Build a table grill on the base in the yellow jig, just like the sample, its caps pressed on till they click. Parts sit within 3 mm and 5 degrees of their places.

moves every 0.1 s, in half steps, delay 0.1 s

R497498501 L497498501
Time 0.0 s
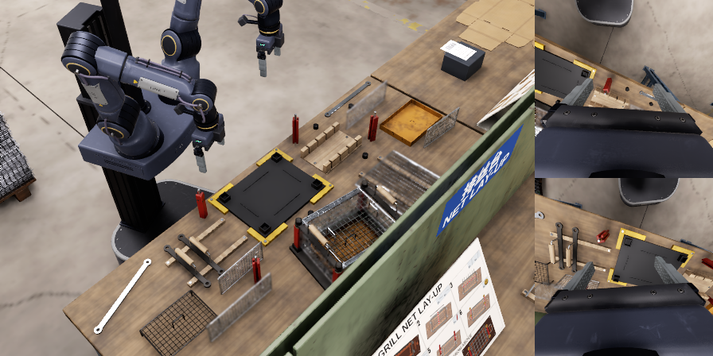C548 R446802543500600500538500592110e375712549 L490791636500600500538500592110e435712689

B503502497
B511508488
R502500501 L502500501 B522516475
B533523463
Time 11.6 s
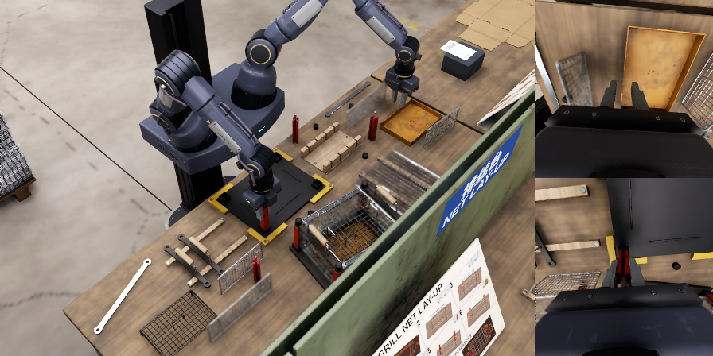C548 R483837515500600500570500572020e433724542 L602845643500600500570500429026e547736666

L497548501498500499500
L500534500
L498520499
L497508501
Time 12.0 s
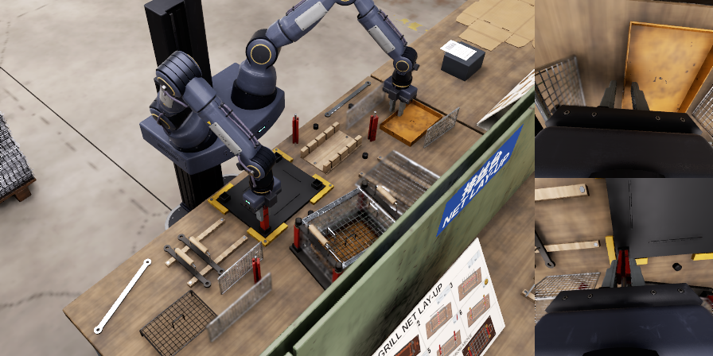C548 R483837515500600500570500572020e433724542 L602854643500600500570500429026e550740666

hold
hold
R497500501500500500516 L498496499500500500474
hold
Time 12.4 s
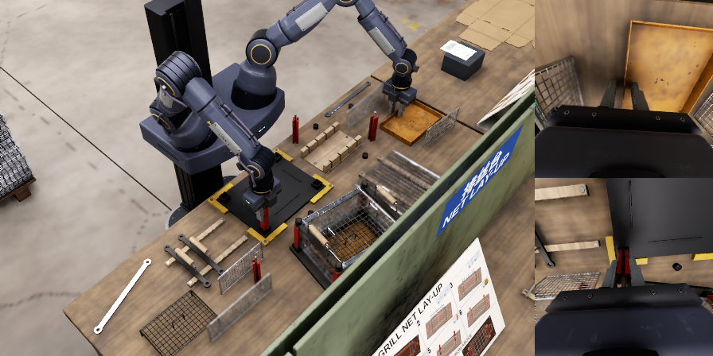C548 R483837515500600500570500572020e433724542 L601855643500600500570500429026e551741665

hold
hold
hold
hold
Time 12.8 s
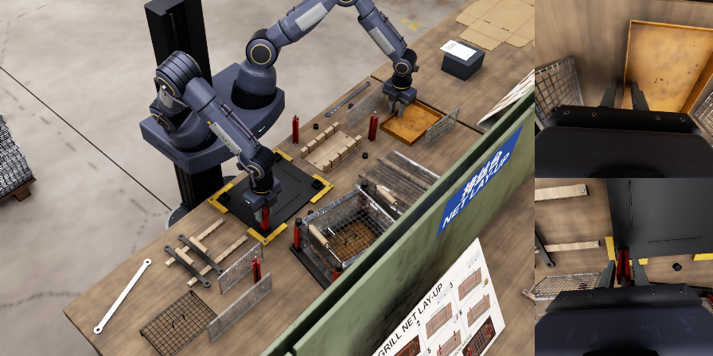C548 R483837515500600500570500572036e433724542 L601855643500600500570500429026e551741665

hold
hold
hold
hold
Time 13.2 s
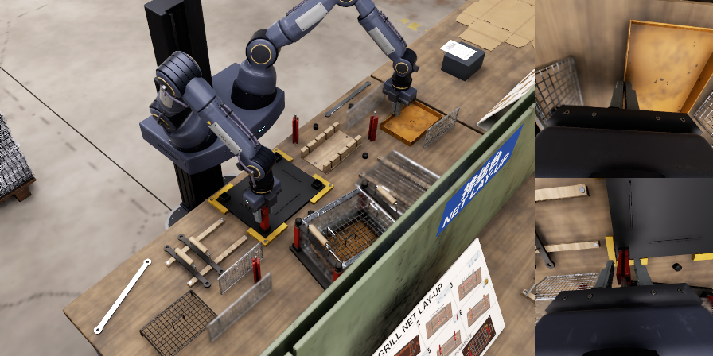C548 R483837515500600500570500572036e433724542 L601855643500600500570500429003e551741665

hold
hold
R497486501500498500500 L497486501
R497470501500496500500 L497470501
R497446501500492500500 L500444500
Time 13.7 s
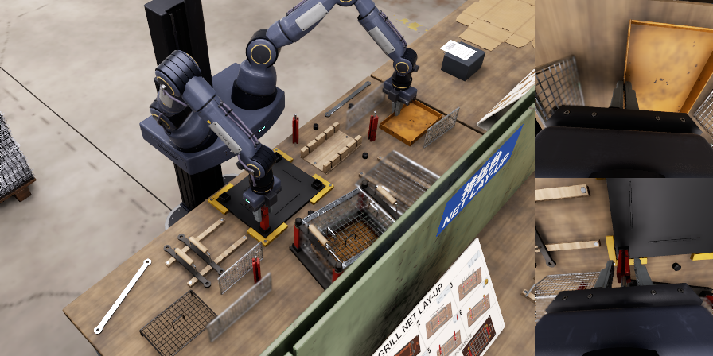C548 R483834515500600500569500573036e432723543 L601853643499600500570501429003e550739666

R498426499500486500500 L498420499
R498406499500480500500 L497400497
R496394498500476500500 L493390495
R492392494500474500500 L486392492
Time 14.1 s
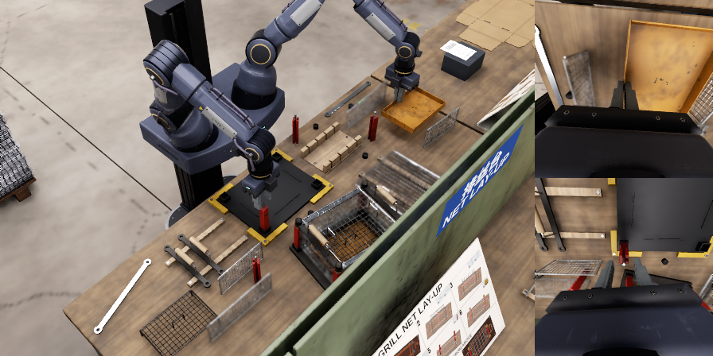C548 R483815514500600500558500582036e423718548 L601833642500600500570500429003e541730668

R488394487502472501500 L476396486
R479402472502470501500 L457410474
R469410459500470500490 L440428462
R456426443500468500500 L422452453
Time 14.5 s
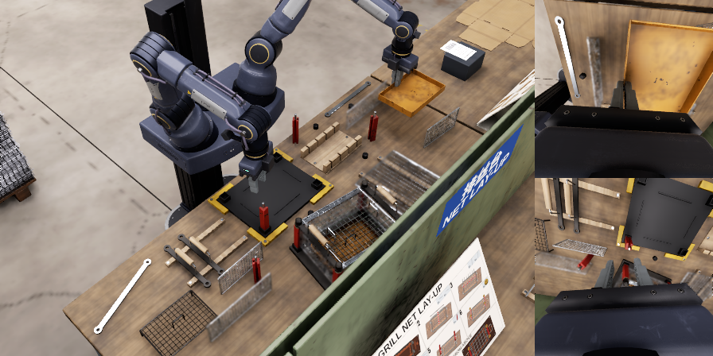C548 R479793509500600500539500592036e416715552 L592814637500600500570500429003e530721670

R449446429500468500500 L414476447
R441462417500470500500 L407494442
R438478414500472500500 L407504442
R435488411500474500500 L405510442
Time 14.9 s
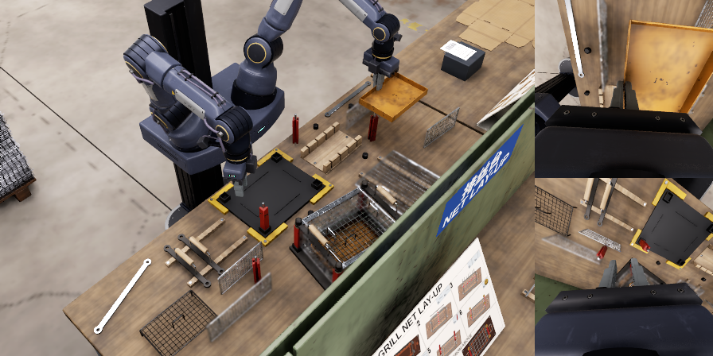C548 R467784492500600501516499599026e413717548 L573812625500600500570500429003e521717671

R435492411499474502500 L405512442
R433494410497474501500 L405514442
R435496411498474499500 L407514442498502499500
R435496411500474500500 L405514442
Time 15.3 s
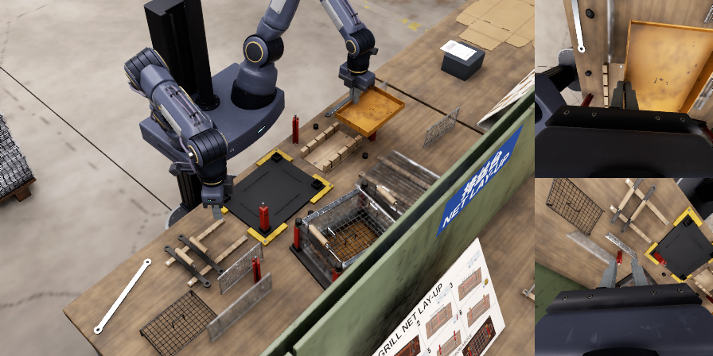C548 R453783472500600501497499600026e414722540 L553816612500600500570500429003e519715669

R437496411500474500500 L407514442
R435500411498474499500 L403514441
R435508411497472501500 L405514442
R439524417497470501500 L405514442
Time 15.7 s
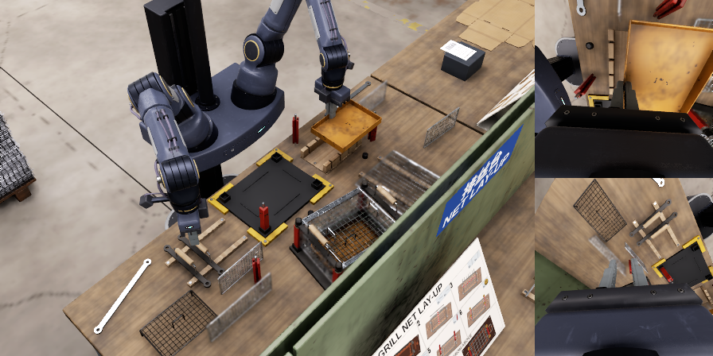C548 R440784452500600501477499597026e416734526 L533819599500600500570500428003e520715662

R445542423500468500500 L405514442
R456562439500468500500 L406514444
R467580454497468501500 L407514442
R477594471497468501500 L405514442
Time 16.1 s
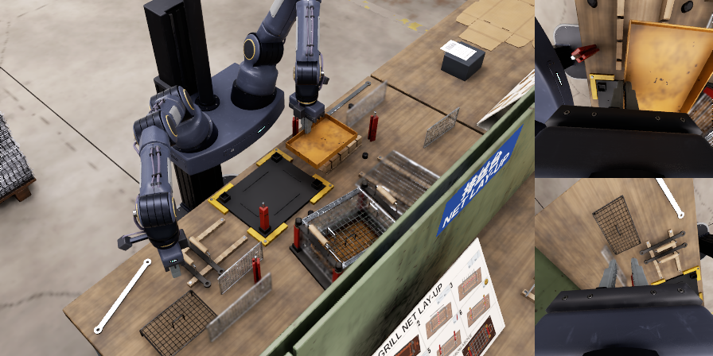C548 R430797438500600501455499589026e417751514 L513823586500600500570500428003e520716648

R486602486498470499500 L404514443
R495604496498474499500 L408516445
R497604501498476499500 L408518445
R501594503500480500500 L414528447
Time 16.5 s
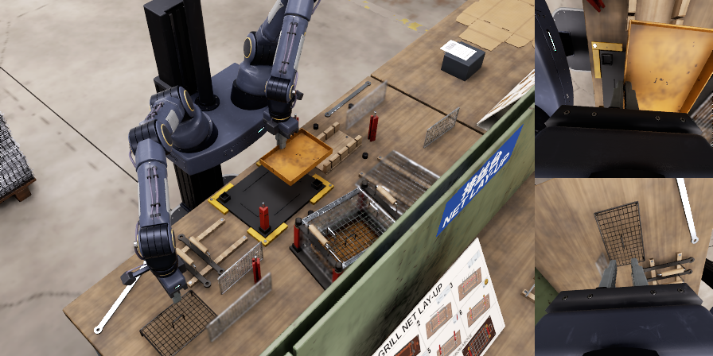C548 R428820436500600501437500578026e413754513 L492827573500600501570500428003e515719630

R501578503500484500500 L423538451
R501556503497490501500 L438554462
R500534504497496501500 L453566472
R500514504500498500500 L471564486498498499500
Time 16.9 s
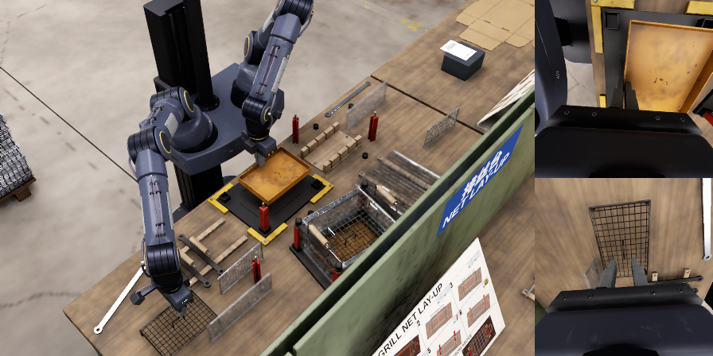C548 R428834436500600500431500573026e413757511 L478839564500600500570500428003e507726612

L487552495
L496534498498498499500
L499518502498498499500
hold
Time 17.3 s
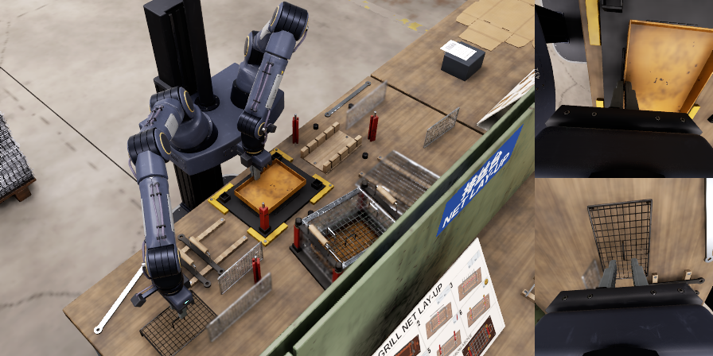C548 R428834436500600501431499572026e413758511 L476848563500600500571500429003e505730607

hold
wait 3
R500496504 L503498503
hold
R500496504
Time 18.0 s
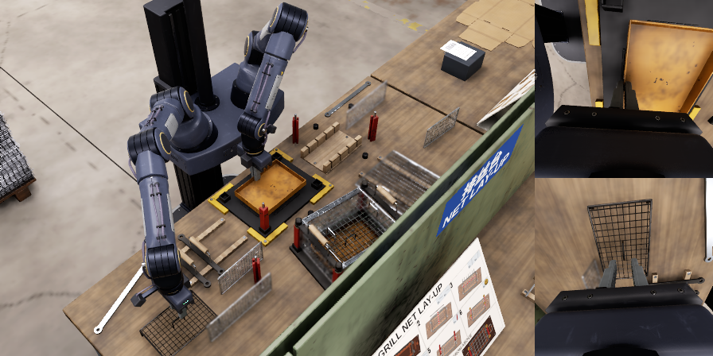C548 R428834436500600501431499572026e413758511 L476848563500600500571500430003e505730606

R500496504
hold
hold
hold
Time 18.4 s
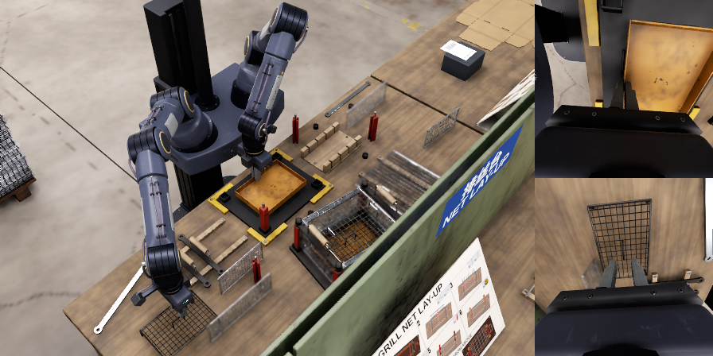C548 R428834436500600501431499572026e413758511 L476848563500600500571500430003e505730606

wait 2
L499498502
L499500502498498499500
L499504502
L501508503
L501510503
L501510503
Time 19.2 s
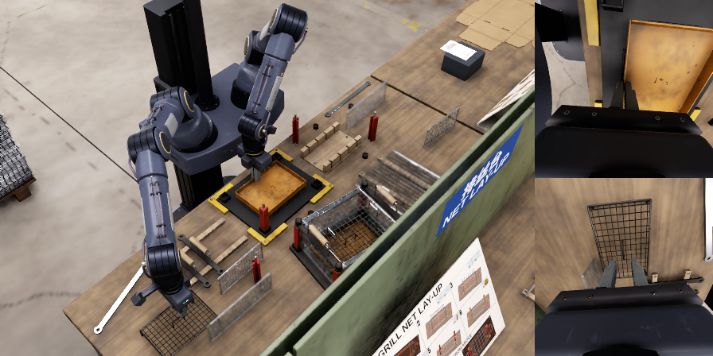C548 R428834436500600501431499572026e413758511 L476850563500600500572500430003e504731605

L499508502
L499504502
hold
hold
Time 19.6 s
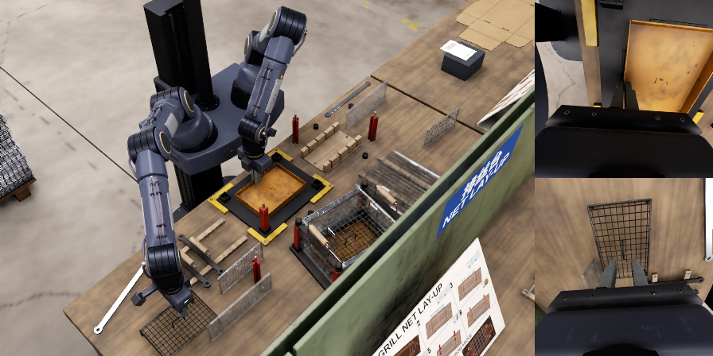C548 R428834436500600501431499572026e413758511 L476852563500600499572500430003e504732604

hold
R500510504498500499500
R500524504
R501544503
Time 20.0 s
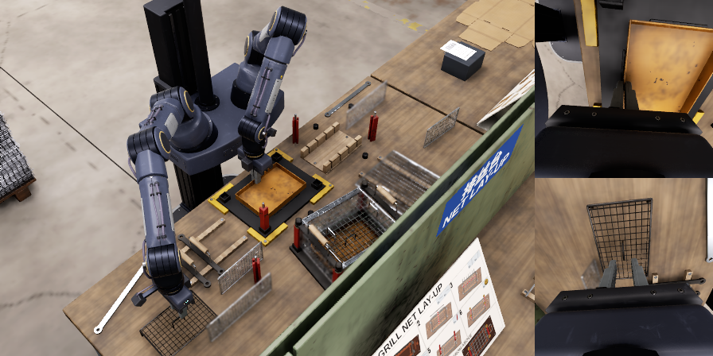C548 R428836436500600500431500572026e412758511 L476852563500600500572500430003e504732604

R501556503
R499546502
R498528504
R499510502
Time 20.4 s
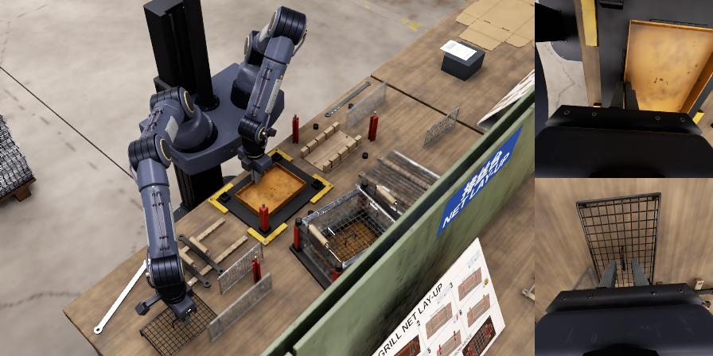C548 R428846436500600500431500572026e413762509 L476852563500600500572500430003e504732604

hold
hold
R500496504500500500474 L501500503500500500517
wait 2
R501498503
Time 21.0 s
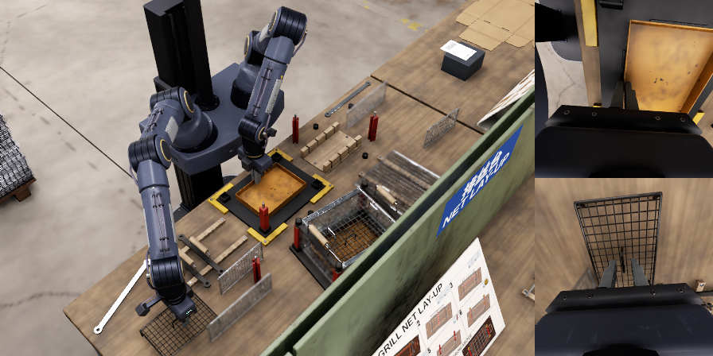C548 R428847436500600500431500572022e413762509 L476852563500600500572500430003e504732604

hold
hold
hold
hold
R501480503 L501484503500498500500
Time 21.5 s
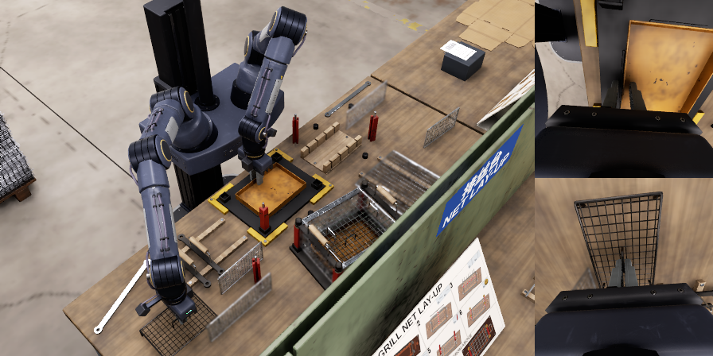C548 R428847436500600500431500572004e413763509 L476852563500600500572500430020e504732604

R500458504 L506468507500494500500
R504426510 L524450516498486499500
R509404519498498499500 L544440525500478500524
R516398535 L568446534500472500500
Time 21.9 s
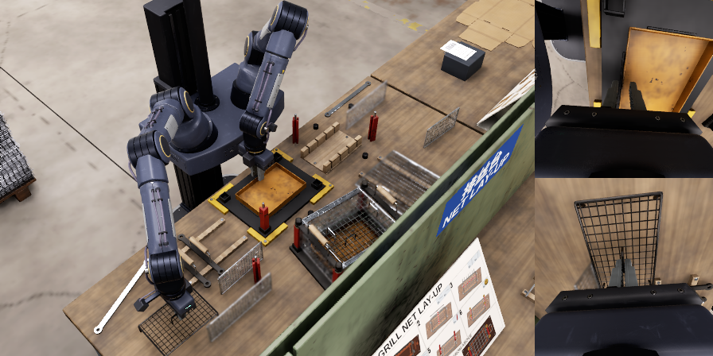C548 R429836437500600500431500572004e412754512 L480844565500600499577499436020e507726612

R524404551 L586458544500470500500
R534418570 L596466550500470500500
R541434584500498500500 L598472551500472500500
R546454593 L598474551500472500500
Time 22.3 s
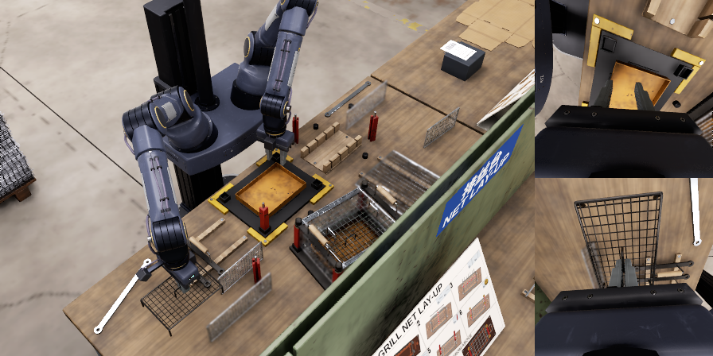C548 R435818449500600499430501572004e411737524 L498836574500600499589500454044e515720628

R549466596502498501500 L600472552500470500500
R551474601 L600472552500470500500
R551478601 L596474550500472500500
R551480601 L598474551501472498500
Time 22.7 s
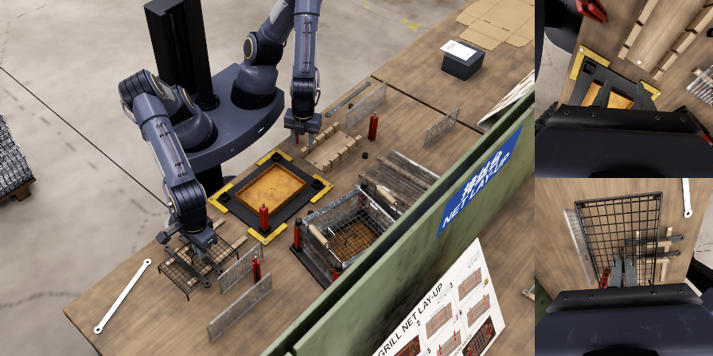C548 R446811469500600500429500571004e410725536 L519830584500600499597500474044e520717644

R553478602500498500500 L600472552501470498500
R551478601 L598474551500470500500
R550480600 L597474548500472500500
R551478601 L601472550500470500500
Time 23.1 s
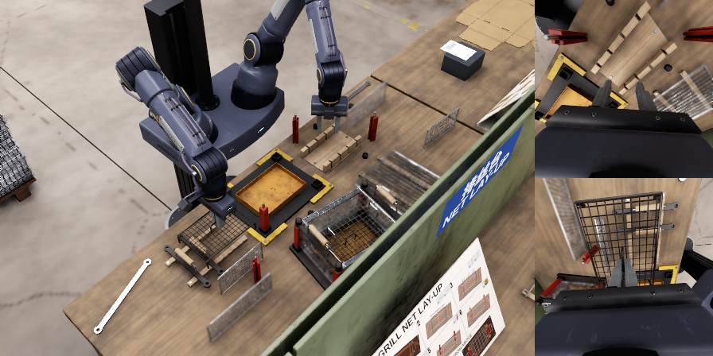C548 R457807491500600499429501570004e408718547 L541824595500600499600500496044e522716655

R550478599500498500500 L596474550502472501500
R552480599 L598474551503472499500
R552480599 L595476548501472498500
R551480601 L586482544501474498500
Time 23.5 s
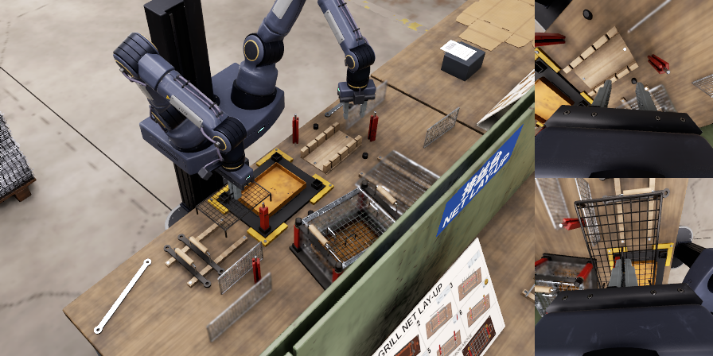C548 R468803512500600499428501570004e407715553 L562819606500600500598500518044e524717659

R551480601502498501500 L571494538500478500500
R551484601 L546504525500486500500
R550490599 L524510514501492498500
R547508597501498498500
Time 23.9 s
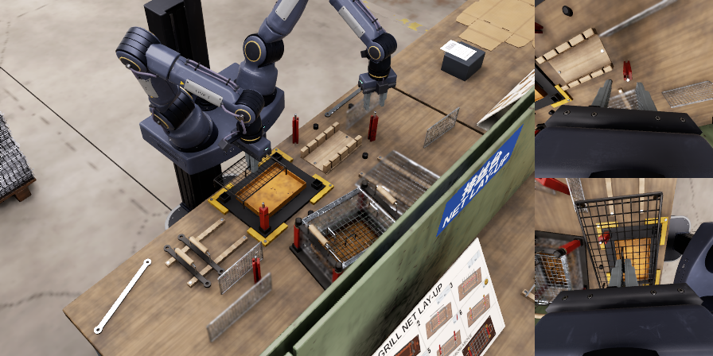C548 R480800534499600499428500569004e410714555 L575818613499600500595501531044e527719659

R543530589
R534560570 L498498499
R528584553500498500500
R516598530
